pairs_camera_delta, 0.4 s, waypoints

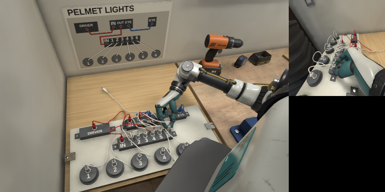R 92 114 715, 10 99 -2, -98 10 -20, 2, tips 15 33 124, 16 56 126, 6 44 65, -10 42 58, -22 41 52. Base. Camera 677, 4 -67 -74

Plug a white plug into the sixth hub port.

position x=-5 y=+2 z=-2 rotation rx=+0.1 ry=+0.0 rz=+0.0 grip=-2 thumb thumb_x=+1 thumb_y=+6 thumb_z=-1 index index_x=+1 index_y=-6 index_z=-2 middle middle_x=+0 middle_y=+0 middle_z=+1 ring ring_x=+0 ring_y=+0 ring_z=+1 little little_x=+1 little_y=+0 little_z=+1
